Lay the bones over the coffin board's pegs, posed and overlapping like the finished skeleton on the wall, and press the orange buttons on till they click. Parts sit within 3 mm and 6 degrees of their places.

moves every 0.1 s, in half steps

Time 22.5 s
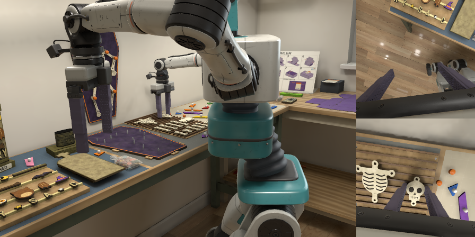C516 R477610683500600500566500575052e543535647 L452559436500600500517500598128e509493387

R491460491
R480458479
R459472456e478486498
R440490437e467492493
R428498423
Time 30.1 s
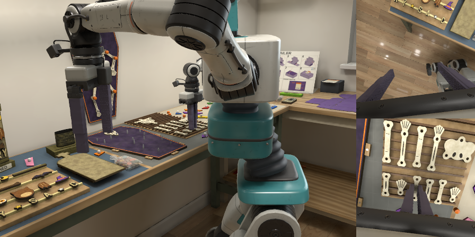C516 R513612625500600500566500576010e583524643 L452559436500600500517500598128e509493387

hold
hold
R500486500500500500496
R497472499
R489462497500494500500
R475458491500484500500
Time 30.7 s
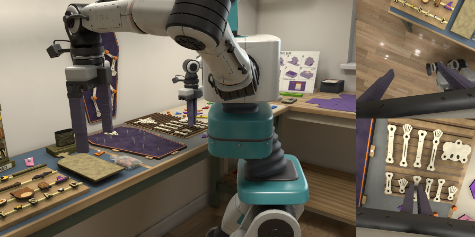C516 R512608625500600500565500576010e583524643 L452559436500600500517500598128e509493387

R447472480500466500500
R421490474500450500500
R404500467500440500500
R395500463500434500500
R390500463501432502500
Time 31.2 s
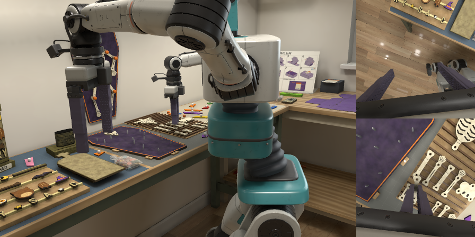C516 R493603619501600499528500596010e558530649 L452559436500600500517500598128e509493387

R390500463501432502500
R393500464501432502500e384514482
R393500464501432502500
R391500465501432502500
R390500463499432503500
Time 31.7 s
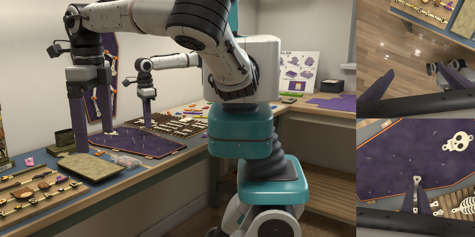C516 R461603608501600500458501591010e526535643 L452559436500600500517500598128e509493387

R390500463499430503500
R391502465501430502500
R393508464502432504500e415498436
R396512466500436504500
R411514472499444503500
